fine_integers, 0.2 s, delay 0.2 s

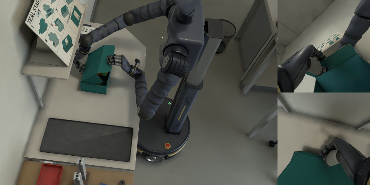R 584 28 70, -36 39 -84, 88 -16 -45, 0, tips 14 47 117, 24 48 125, 4 49 124, -12 56 121, -27 53 109. L 415 16 216, 100 1 0, 0 0 -100, 12, tips 15 -26 124, 21 -53 125, 4 -53 125, -13 -53 122, -27 -56 109. Base. Camera 261 1092 1531, -3 -55 -83, -99 -10 10
58392,2811,7048,-20428,-15737,660,0,1414,4706,11687,2423,4750,12477,399,4857,12449,-1217,5631,12113,-2719,5306,10948,41547,1595,21637,-12101,12015,-12087,1214,1506,-2589,12427,2071,-5309,12527,385,-5298,12514,-1289,-5349,12170,-2736,-5565,10919,0,0,0

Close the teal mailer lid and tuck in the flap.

58364,2805,7066,-20426,-15736,659,0,1009,4039,11891,2590,5254,12578,346,4914,12441,-1215,5639,12111,-2727,5358,10913,42729,1603,20343,-12100,12022,-12068,64,1509,-3528,12395,2070,-5029,12459,385,-5053,12500,-1278,-5072,12149,-2722,-5315,10908,10,4,1
